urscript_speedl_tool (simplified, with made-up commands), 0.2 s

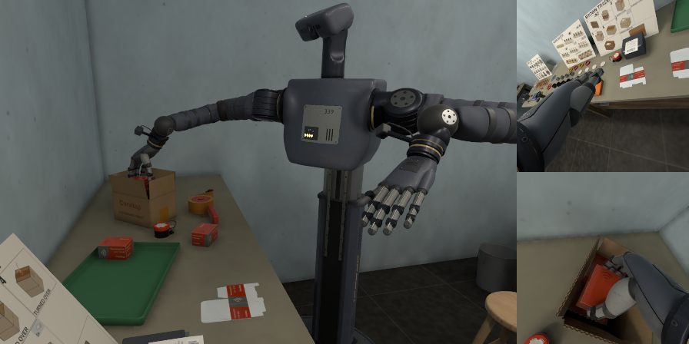R -441 346 1246, 0 97 -23, -87 11 48, 78, tips 15 1 125, 21 93 126, 4 94 125, -12 94 121, -28 92 108. L 260 258 611, -4 100 -3, 72 5 69, 29, tips 56 -104 74, 27 -144 97, 5 -153 102, -17 -145 97, -40 -124 84. Base. Camera 1320, 0 25 97, 100 -1 0

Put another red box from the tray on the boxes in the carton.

right: speedl(in_tool([0.023, -0.047, 0.078, 0.18, 0.00, -0.01]), a=5)
right: rq_move(88)
right: set_thumb([0.000, 0.000, 0.000])
right: set_index([0.000, 0.000, 0.000])
right: set_middle([0.000, 0.000, 0.000])
right: set_ring([0.000, 0.000, 0.000])
right: set_little([0.000, 0.000, 0.000])
left: speedl(in_tool([0.000, 0.000, 0.000, 0.00, 0.00, 0.00]), a=5)
left: rq_move(176)
left: set_thumb([0.000, 0.000, 0.000])
left: set_index([0.000, 0.000, 0.000])
left: set_middle([0.000, 0.000, 0.000])
left: set_ring([0.000, 0.000, 0.000])
left: set_little([0.000, 0.000, 0.000])
set_base([0.000, 0.000, 0.00])
